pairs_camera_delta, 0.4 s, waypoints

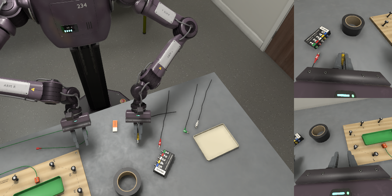R -271 190 943, 19 96 21, -95 23 -20, 28. L -41 176 1028, -2 98 20, -100 -2 -3, 9. Camera 1013, 3 -56 -83

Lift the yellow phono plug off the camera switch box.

R: position x=+0 y=+0 z=+0 | L: position x=-61 y=-7 z=+10 rotation rx=+0.9 ry=-8.2 rz=-12.1 grip=-9
